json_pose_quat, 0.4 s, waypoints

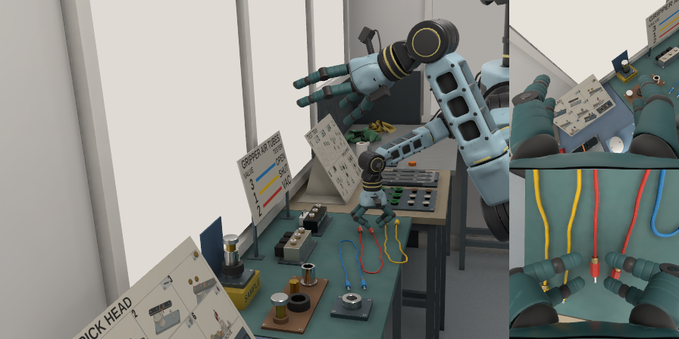R 428 -276 24, -1 0 -100, 93 36 -1, 24, tips 19 -20 109, 19 20 109, -19 20 109, -19 -20 109. L 394 439 559, 85 -21 -48, -43 -80 -41, 112, tips 19 66 131, 19 -66 131, -19 -66 131, -19 66 131. Base. Camera 147 1458 737, 35 -90 -27, -94 -34 -7
{"right": {"position": [0.428, -0.276, 0.024], "rotation": [0.005, -0.563, -0.826, 0.000], "gripper": 0.024, "thumb": [0.019, -0.020, 0.109], "index": [0.019, 0.020, 0.109], "middle": [-0.019, 0.020, 0.109], "ring": [-0.019, -0.020, 0.109]}, "left": {"position": [0.394, 0.439, 0.559], "rotation": [0.060, -0.803, 0.307, -0.507], "gripper": 0.112, "thumb": [0.019, 0.066, 0.131], "index": [0.019, -0.066, 0.131], "middle": [-0.019, -0.066, 0.131], "ring": [-0.019, 0.066, 0.131]}, "base": [0.000, 0.000, 0.000]}

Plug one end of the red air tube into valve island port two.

{"right": {"position": [0.429, -0.278, -0.007], "rotation": [0.004, -0.564, -0.826, 0.000]}, "left": {"rotation": [0.061, -0.803, 0.307, -0.507]}}
